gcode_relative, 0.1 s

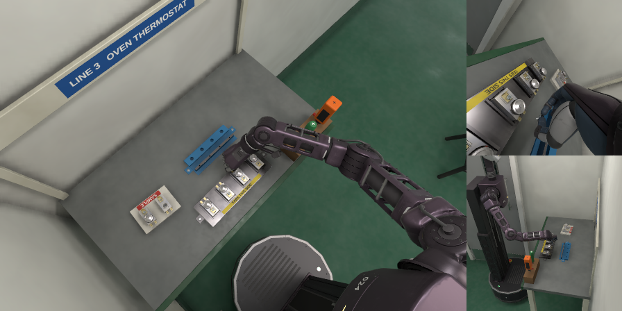R 528 -129 892, 22 -2 -97, 6 100 0, 1, tips 14 27 91, 16 44 92, 6 37 57, -8 34 51, -18 34 46. Base. Camera 378 120 1824, 17 -28 -95, -74 -67 6

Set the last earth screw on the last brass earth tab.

G91 G1 X-0.5 Y0.3 Z0.3 A0.0 B-0.1 C0.0 S0.0
M100 (base) -21.5 -1.3 -0.5
